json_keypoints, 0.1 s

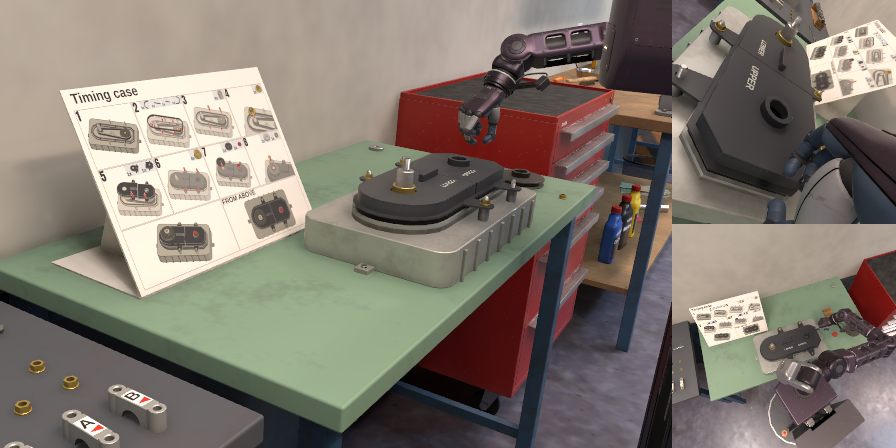R 307 -374 127, 0 1 -100, 58 81 0, 12, tips 14 22 90, 15 57 92, 6 37 62, -8 34 56, -18 33 50. Base. Camera 185 1112 455, 25 -91 -33, -96 -28 7
{"arm": {"points": [307.2, -374.5, 247.0, 297.9, -386.7, 126.9, 316.4, -360.9, 127.0], "thumb": [14.2, 22.3, 90.4], "index": [14.6, 56.5, 91.7], "middle": [5.6, 36.9, 62.1], "ring": [-8.2, 33.8, 55.6], "little": [-18.3, 33.1, 49.7]}, "base": [0.0, 0.0, 0.000]}

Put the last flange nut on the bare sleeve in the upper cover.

{"arm": {"points": [305.9, -373.7, 247.7, 296.6, -386.3, 127.7, 315.2, -360.0, 127.8], "thumb": [14.3, 22.3, 90.4], "index": [14.4, 56.9, 91.2], "middle": [5.6, 36.9, 61.9], "ring": [-8.2, 33.9, 54.7], "little": [-17.4, 32.5, 50.5]}, "base": [-48.3, -18.1, -0.001]}
